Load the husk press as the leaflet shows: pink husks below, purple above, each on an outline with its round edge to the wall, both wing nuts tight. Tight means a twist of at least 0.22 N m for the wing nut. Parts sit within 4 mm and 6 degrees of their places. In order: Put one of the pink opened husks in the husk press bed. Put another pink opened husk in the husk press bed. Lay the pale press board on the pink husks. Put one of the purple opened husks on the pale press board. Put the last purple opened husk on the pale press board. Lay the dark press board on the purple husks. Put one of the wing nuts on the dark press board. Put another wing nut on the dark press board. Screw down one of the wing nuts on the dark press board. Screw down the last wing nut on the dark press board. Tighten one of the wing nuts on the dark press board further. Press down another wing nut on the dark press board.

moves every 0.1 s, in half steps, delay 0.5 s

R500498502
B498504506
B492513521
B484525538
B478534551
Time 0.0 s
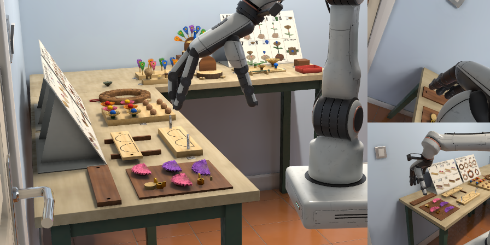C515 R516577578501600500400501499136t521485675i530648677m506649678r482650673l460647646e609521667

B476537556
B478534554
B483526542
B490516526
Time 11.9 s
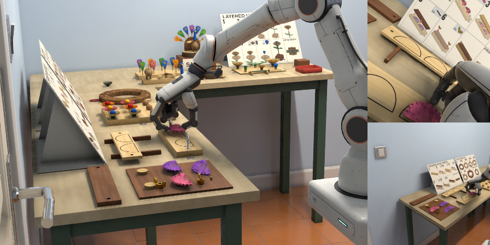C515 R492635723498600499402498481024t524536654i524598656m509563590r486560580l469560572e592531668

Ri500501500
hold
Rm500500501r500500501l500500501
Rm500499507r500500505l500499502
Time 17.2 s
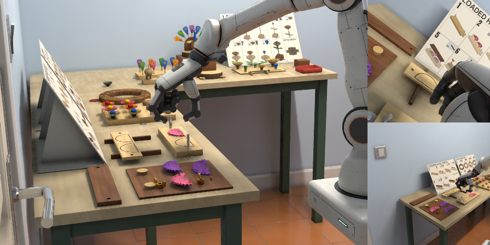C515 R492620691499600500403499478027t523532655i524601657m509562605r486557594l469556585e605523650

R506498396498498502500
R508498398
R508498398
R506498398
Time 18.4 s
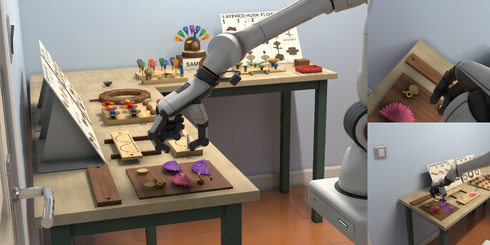C515 R496622624499600500403499477027t523532655i524601657m509562605r486557594l469556585e624521639

hold
hold
hold
hold
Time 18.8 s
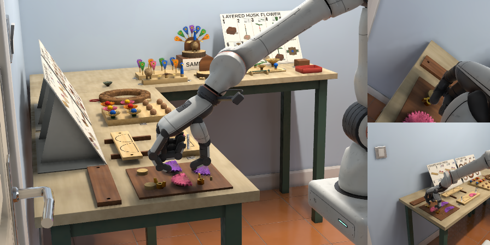C515 R496631615499600500403499477027t523532655i524601657m509562605r486557594l469556585e620521639

R500500502
R500500504
hold
hold
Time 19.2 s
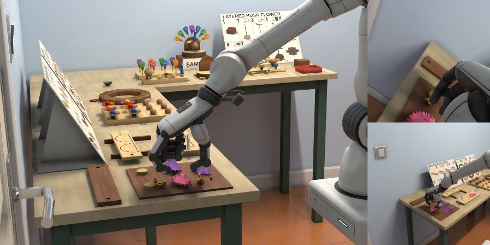C515 R496632614498600500403498477027t523532655i524601657m509562605r486557594l469556585e620521638

hold
R500512506
R500526510
R500528508
R500520504
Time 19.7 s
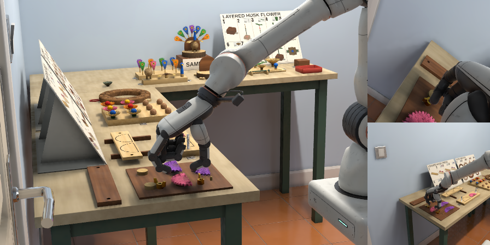C515 R496632615498600499403498477027t523532655i524601657m509562605r486557594l469556585e620521638

R500510502
hold
hold
Rt501505500i500497500
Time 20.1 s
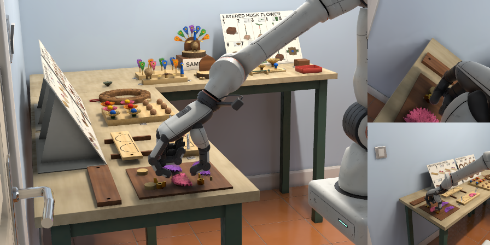C515 R496635616499600500403499477027t523532655i524601657m509562605r486557594l469556585e618521638

Rt501507500i500491500
Ri500495500
Ri501495500
Rt500499499i500499499
Rt500501499i500496499m500500497r500501497l501500497
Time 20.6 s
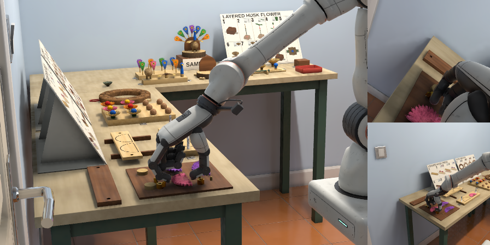C515 R496637616499600500403498477027t523532655i524601657m509562605r486557594l469556585e616521638

Rt500503499i500496499m500499495r500500496l501501496
Ri501496499r500500496
Rt500503501i500500501m500500503r500500503l500499503
Rt500501500i500499500r500500503l500499503
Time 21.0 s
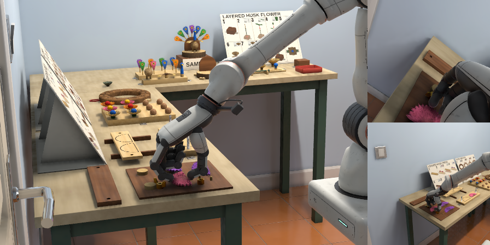C515 R496637616498600500403498477017t524539655i524593657m509562605r486557594l469556585e617521638

Rt500500501i499501501r500500503l500499503
Rt500499500
Rt500497501i500503501
Rt500493502i499507500
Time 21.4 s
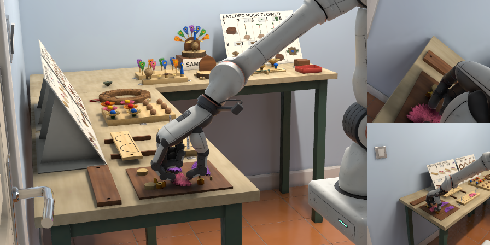C515 R496637616498600500403498477012t524541654i525589655m509561601r486557590l470557581e617521638

Rt500493500i499510500
Rt500493500
Rt499496500
Rt500498500
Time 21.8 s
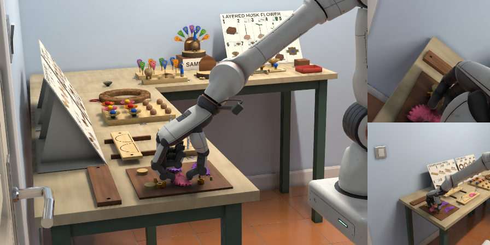C515 R496637616498600500403498477012t524542654i525590656m509561605r486557593l470555585e617521638

hold
R502496502
R502484500
R502470500
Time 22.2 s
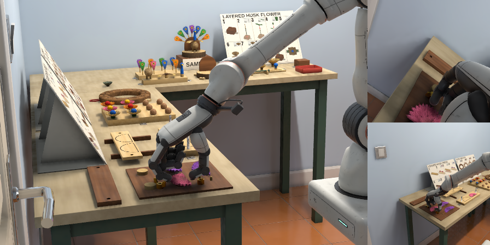C515 R496637616498600500403498477026t524534655i524600656m509561605r486557593l470555585e617521638

R500468500
R500474502
R500486502500498500500
hold
hold
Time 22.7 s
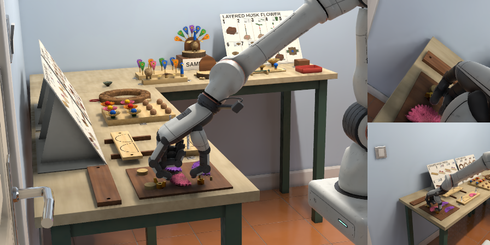C515 R496635616498600499403498477027t524532655i524600656m509561605r486557593l470555585e617521638

R498514502500512500500
R494528502500522500500
R496532500500518500500
R498528500
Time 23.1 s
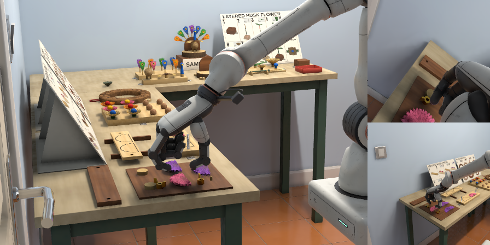C515 R496631616498600500403498476027t524532655i524600656m509561605r486557593l470555585e620521639

R500514500
R502504500502502502500
hold
R502498500500500500500t500505500i500497500
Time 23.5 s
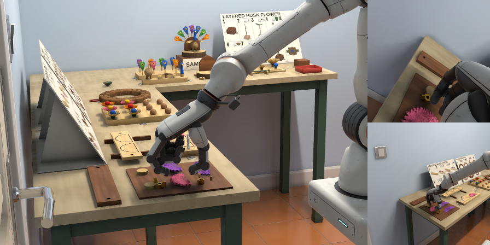C515 R495635616499600500401498486027t524532655i524600656m509561605r486557593l470555585e618521638

Rt500508500i500495500
hold
Rt500501500i500499500
Rt500500499i500497499l500500499
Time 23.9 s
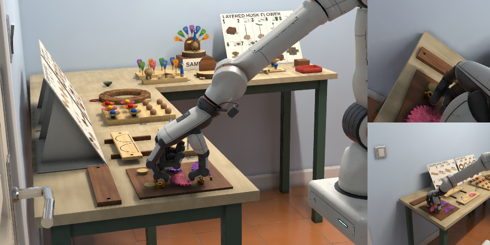C515 R495638616498600500401498488027t524532655i524600656m509561605r486557593l470555585e616521638

Rt500502498i501495498m500500496r500500496l501501496
Rm500499495
Rt501505498i501495498m500500495r500500496l501501496
Rm500500495r500500496l501501496
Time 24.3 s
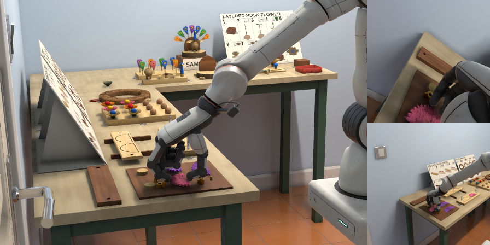C515 R495638616498600500401498488021t524537655i524598657m509561605r486557593l470555585e617521638

Rm500500496r500500496
Rt500505499m500500496r500501496l500501497
R500496502m500500496r500501496l500501497
R500476506m500500496r499501496l500501497
R502452512m500501496r499501496l500501497
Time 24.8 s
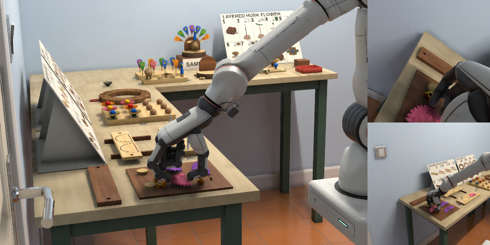C515 R495638616498600500401498488021t524536655i524597656m509561600r486557589l470556581e617521638

R502430528
R503424548500502500500m500502498r500502498l500501498
R503442570
R503466588500502498500
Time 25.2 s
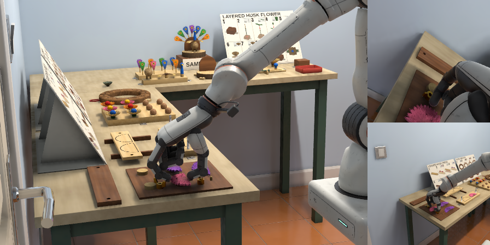C515 R495638616498600500401498488021t524536655i524597656m509561594r486558584l470558576e617521638

R502488598m500501499r499502499
R504496598502502498500
R504500600
R504500600502502500500
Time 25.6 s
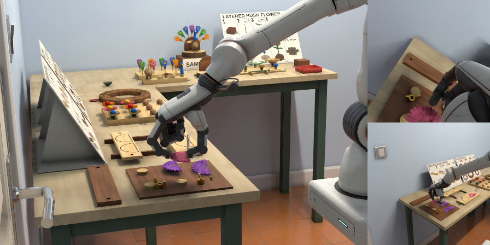C515 R495623624497600500401497489022t524536655i524597656m509563590r486559580l469559573e624521639

R504502602
R502500598502504500500
R502500598
R504502600
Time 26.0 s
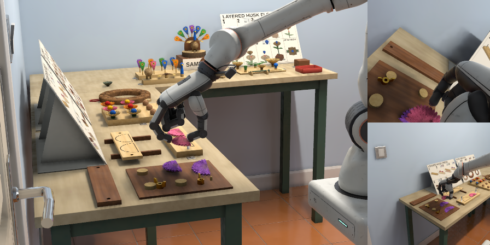C515 R496620645498600500401498490023t524536655i524597656m509564589r485561579l469560572e626521638

R504510598502502498500
R504518592
R503536578502502500500
R503552562
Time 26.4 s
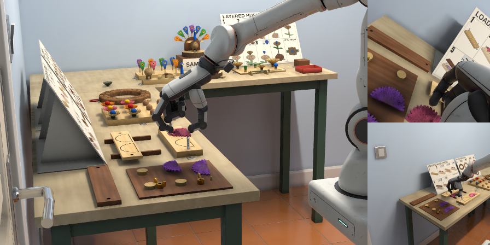C515 R497620667497600499400497492023t524536655i524597656m509564589r485561579l469560572e622521639

R501548542
R502530520
R502514506504502500500
R502504500
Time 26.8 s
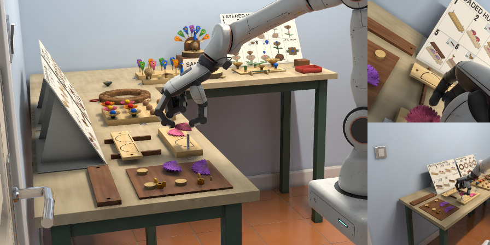C515 R497623688498600499400498492023t524536655i524597656m509564589r485561579l469560572e614521644

hold
hold
hold
hold
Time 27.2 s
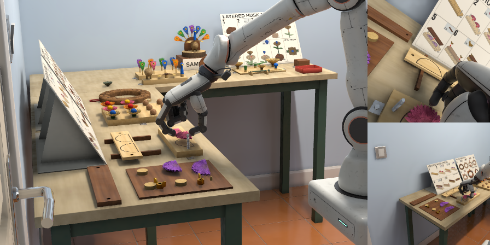C515 R497631696498600499400498493023t524536655i524597656m509564589r485561579l469560572e607523649

R500498498
hold
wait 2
R502510500500492500500
R502520500500486500500
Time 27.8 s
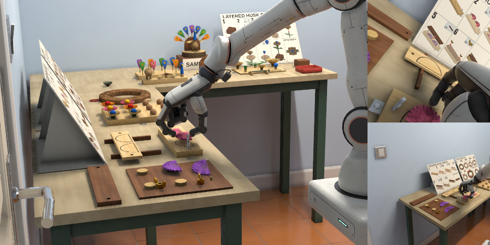C515 R498632696498600501400498494023t524536655i524597656m509564589r485561579l469560572e607523649

R502522502498488500500
R502516500t500504499i500497499
Rt500501500i500499500
Rt500499500i500501500
Rt500498500
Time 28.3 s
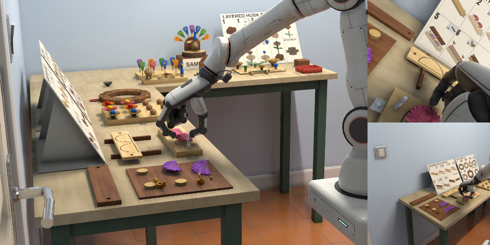C515 R498633696498600501400498491023t524536655i524597656m509564589r485561579l469560572e606523649

Rt500497500i500503500
Rm500498507r500499502l500499502
Rt499498500m500499508r500497509l501497508
Rm500500508r500498506l501498505
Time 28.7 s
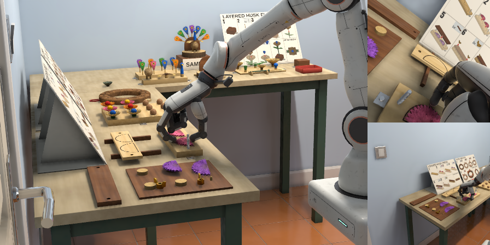C515 R498636696498600500401498486023t524536655i524597656m509564589r485561579l469560572e604524652

Rm500500508r500499504l501498508
Rm500499507r501498505l501499506
Rm499499506l501499505
Rr500499504
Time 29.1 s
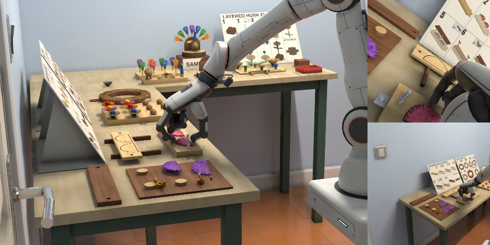C515 R498636696498600500401498486026t524534655i524599656m509563593r486560581l469559573e604524652

Rr499500503
hold
Rr500501502
R500496500
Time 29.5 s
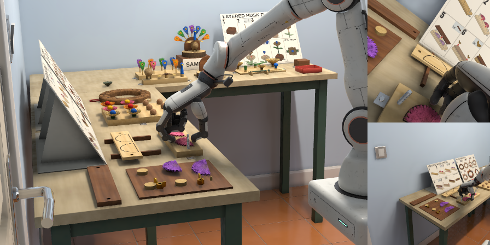C515 R498636696498600500401498486027t523533655i524600656m509562603r486557590l470556583e604524652

R494472500498498500500
R484446500496498498500
R464428501490496496500
R440426501484494496500t500499501i499502501
R414452503484494494500t497497505i498505507
R398480500484496494500i498505507
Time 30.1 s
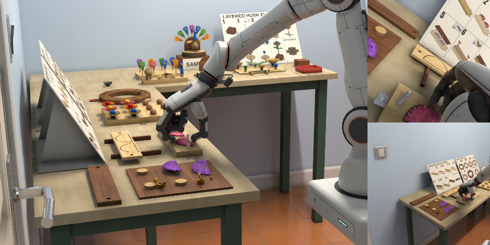C515 R498636696498600500401498486027t523533655i524600656m508562605r486557594l470556584e604524652

R392502498482496496500
R392510500482496498500t499499502
R404532500486496498500
R420548499488496500500
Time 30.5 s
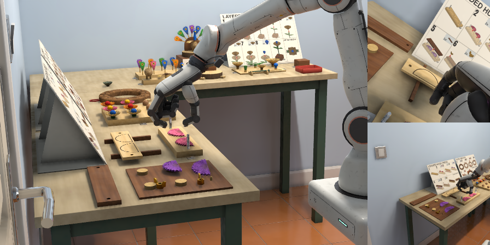C515 R490622696500600493402499483027t523532655i524600657m508562605r486557594l470556584e600525654

R446548499490498502500t502499501
R470534499494500502500
R488516500498500504500
hold
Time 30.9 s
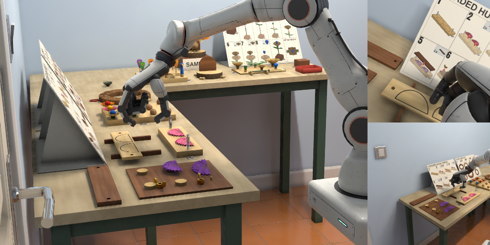C515 R467621696506598481402502479033t520529660i522605664m508562605r486557594l470556584e579536665

hold
hold
R504510500
R504520500
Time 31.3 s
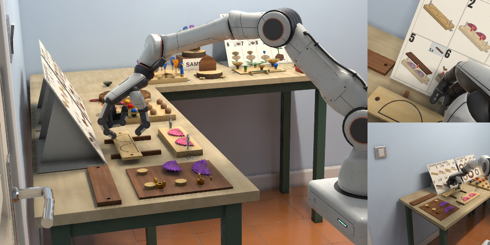C515 R455630695509596474403503476034t521528662i522605664m508562605r486557594l470556584e566549672

R502520498
R502512498
R502508498
R502506500
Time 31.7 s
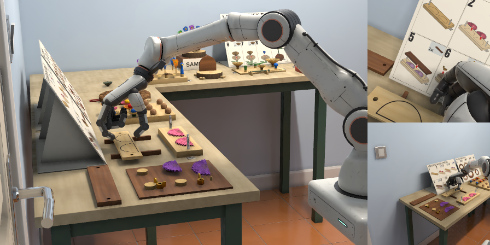C515 R454631695508596474403501476034t522528662i522605664m508562605r486557594l470556584e566549672

hold
hold
Ri501497495
Ri502495493
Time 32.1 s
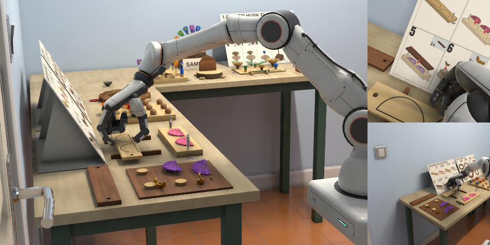C515 R454635695508596474403501476034t522528662i522605664m508562605r486557594l470556584e566549672

hold
Ri501496498
Ri500496499
Rt500504499i500499499r500500499
Rt501512497i501494498m501500496r500500496l500500497
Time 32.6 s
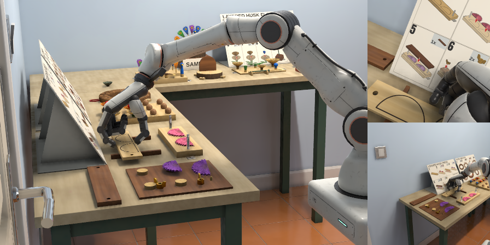C515 R454636695508596474403501476034t522528662i522604662m508562605r486557594l470556584e565550673

Rt501518496i502489496l501500496
Rt501515494i502487495m500500495r500500496l501501496
Rt501506492i501493498m500500495r500500496l501501496
Rt501503493i500496500m500500496r500500496
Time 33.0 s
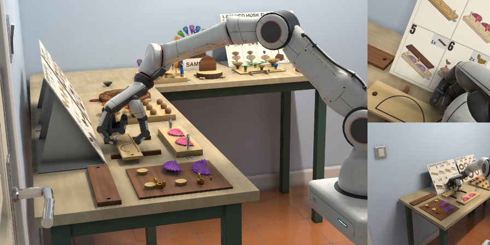C515 R454636695508596474403501476032t522527662i523599657m508562605r486557594l470556584e565550672

Rt500492500i498510505m500499505r500501505l500499505
Ri498510504m500498506r499501506
hold
Ri500501500m500501503r500500502
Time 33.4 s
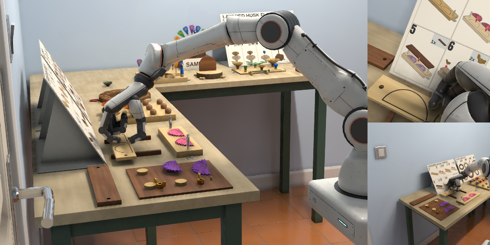C515 R454636695508596474403501476011t523543658i525589653m509562601r486557590l470556580e565550673

Rt500494501i499505500
Rt498491507i498509507
hold
hold
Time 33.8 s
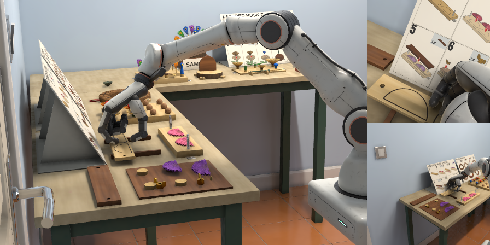C515 R454636695507596474403501476018t523538654i524595656m509560603r486558593l470555584e565550673

Ri498508504
R502504498i498509504
R502490498i498510504
R502476498t499499500
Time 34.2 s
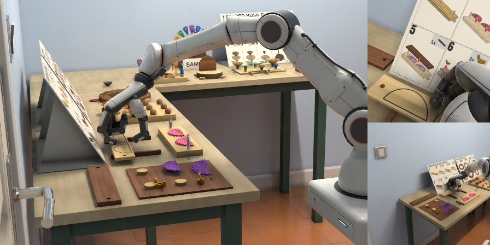C515 R454636695507596474403501476028t522530659i523599659m509562605r486557594l470555584e565550673

R502472498t500499500
R504474498i501497499
R504484498t501500500i501496498
hold
